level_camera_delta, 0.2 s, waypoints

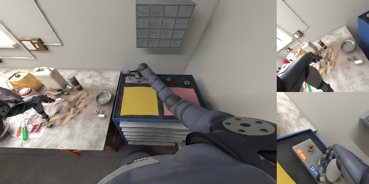R -11 603 622, 0 100 0, -28 0 96, 17, tips 17 22 107, 18 64 108, 6 45 64, -10 42 58, -22 41 52. L -470 451 236, 0 100 0, 34 0 -94, 96, tips 15 12 123, 21 -106 124, 4 -106 125, -13 -107 122, -28 -104 102. Base. Head -20 52. Camera 1576, 0 79 62, 100 0 0

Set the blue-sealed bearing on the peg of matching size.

R500502500500500500485t500502499i500495498m500500500r500500500l500500500 L500500500
